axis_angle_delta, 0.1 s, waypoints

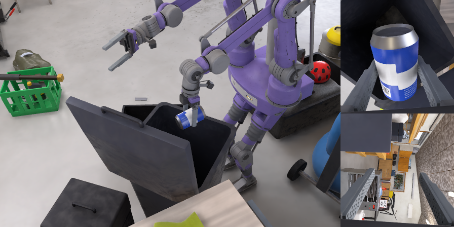R 695 45 1255, 87 48 -4, 4 1 100, 80. L 453 192 958, 5 1 -100, 0 100 1, 62. Camera 878 1007 1899, -27 -66 -70, -90 43 -6

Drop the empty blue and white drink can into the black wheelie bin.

right position: 0.0 0.1 0.0
left position: 0.0 -1.7 -5.1; rotation: -0.03 -1.00 -0.08 1.4; gripper: 5.2
